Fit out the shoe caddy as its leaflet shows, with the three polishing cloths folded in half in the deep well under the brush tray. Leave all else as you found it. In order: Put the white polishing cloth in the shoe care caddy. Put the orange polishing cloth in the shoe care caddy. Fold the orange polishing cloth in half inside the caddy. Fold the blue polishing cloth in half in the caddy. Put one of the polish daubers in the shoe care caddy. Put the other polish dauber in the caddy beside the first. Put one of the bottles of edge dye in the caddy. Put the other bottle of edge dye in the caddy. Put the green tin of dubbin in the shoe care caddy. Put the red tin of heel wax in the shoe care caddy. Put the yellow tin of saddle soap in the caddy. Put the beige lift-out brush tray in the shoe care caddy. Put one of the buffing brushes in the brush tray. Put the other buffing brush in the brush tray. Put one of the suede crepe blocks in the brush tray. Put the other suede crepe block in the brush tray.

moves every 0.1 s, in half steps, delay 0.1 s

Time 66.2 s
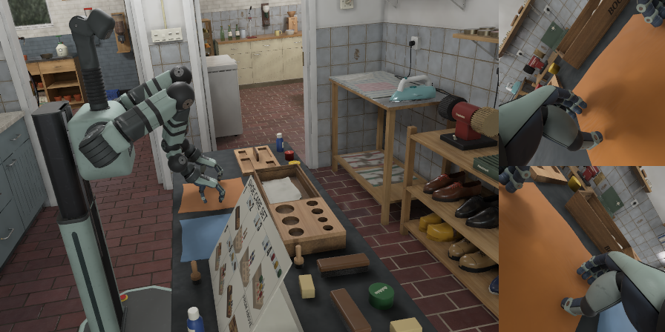C523 R449675593506600501599493512044t512511604i518567605m504568605r490568602e436569573 L444675639507600501401507488044t512489604i518432605m503432605r489432602e420570666

R496498498
hold
hold
hold
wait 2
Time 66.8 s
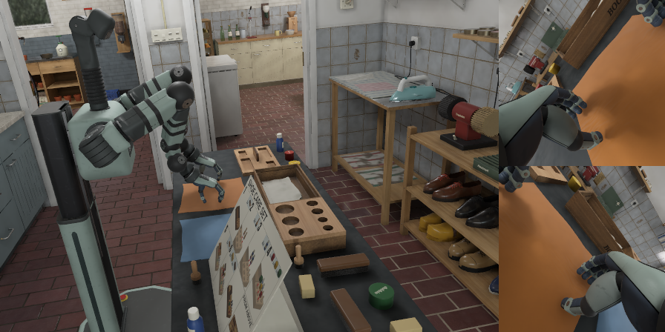C523 R449675593507600501599493512044t512511604i518567605m504568605r490568602e435569573 L443675639507600501401507488044t512489604i518432605m503432605r489432602e421569666

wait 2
R497502500 L499502499
R497504500 L499504499
R499506499e507512496 L500506500
R497508497e513518490 L501508499
R496510498e514522489 L501510499
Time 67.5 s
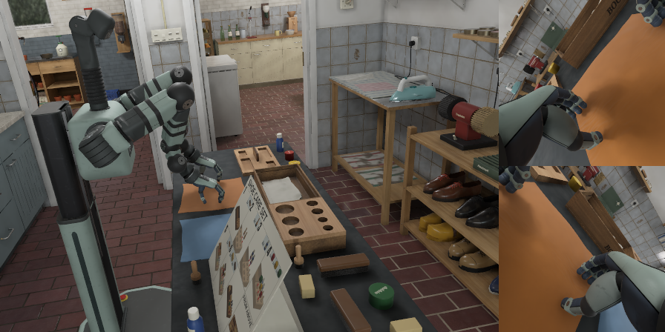C523 R448676593507600501599493512044t512511604i518567605m504568605r490568602e436570574 L443676639507600501401507488044t512489604i518432605m503432605r489432602e421570666

R499508499e513522488 L500510497
R499506499 L499506499
R499504499 L499504499
R497504500
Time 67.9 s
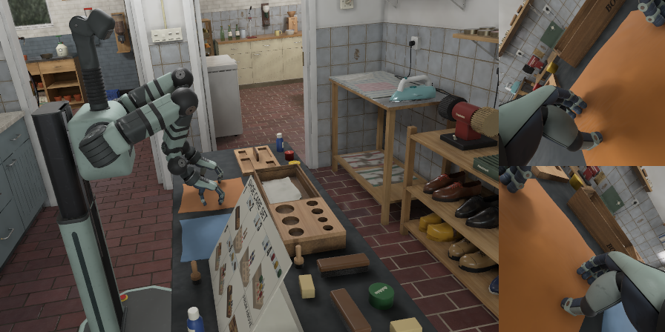C523 R448678593507600501599493512044t512511604i518567605m504568605r490568602e438574572 L444678639507600501401507488044t512489604i518432605m503432605r489432602e422572666

Lt501500501
R499504499 L500504500
hold
hold
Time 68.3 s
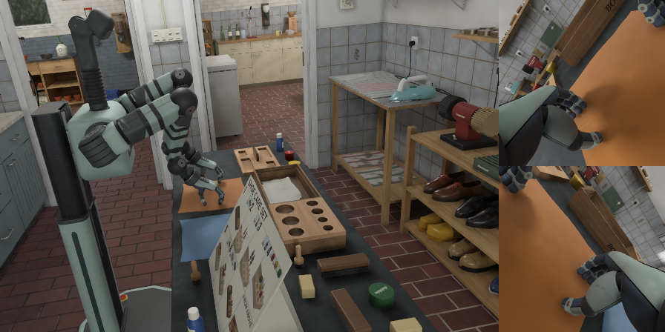C523 R448678593506600501599493512044t512511604i518567605m504568605r490568602e438574572 L444678639507600501401507488044t512489604i518432605m503432605r489432602e421572666

R501504499t501499501 L500506500
R503504500 L503506500
R504504499 L504506502t502499500
R507504499t502500500 L506506500
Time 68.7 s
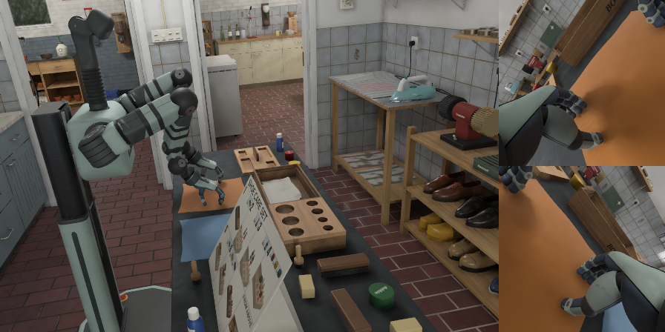C523 R449678593506600501599494512045t512510605i518567605m504568605r490568602e438574571 L444678639507600501401507488045t512490605i518432605m503432605r489432602e421572667

R510504499t502501500 L508506500
R510504499t502503500 L510506502t502496500
R511504500t502505500 L510506502t502494500
R511504500t502507500 L510506502t502491500
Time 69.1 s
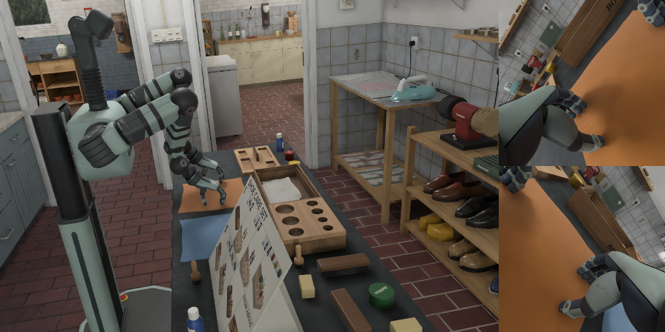C523 R450678593506600501599494512050t512506605i518567605m504568605r490568602e439574569 L446678639506600501401506488050t512495604i518432605m503432605r489432602e421572668

R511504500t502510500 L511504500t502489500
R511504500t501511500 L513504502t502487500
R514504500t501513500 L513504502t502486500
R514504500t501514500 L513504502t502484500
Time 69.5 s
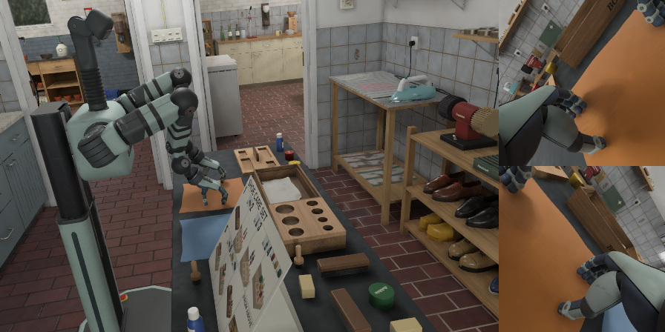C523 R452678594506600501599494512051t513504604i518567605m504568605r490568602e440573568 L447678639506600501401506488051t512496604i518432605m503432605r489432602e421572668

R514504500t501516499 L514504500t502483500
R514504500t501516499 L511504500t502483499
Rt501516499 L510506502
R507504499 L508506500t501487499
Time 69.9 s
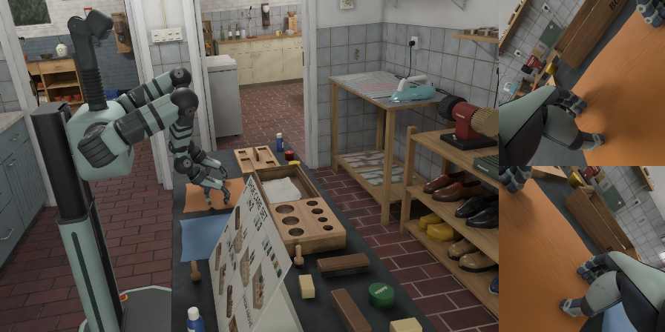C523 R454678594506600501599494512046t513509604i518567605m504568605r490568602e440573566 L449678640506600501401506488045t513490605i518432605m503432605r489432602e420572669

hold
R504504499t501507499
Rt501506499 Lt501490499
hold
Rt501503499
Rt500503500 L504506502500500500500t501491499
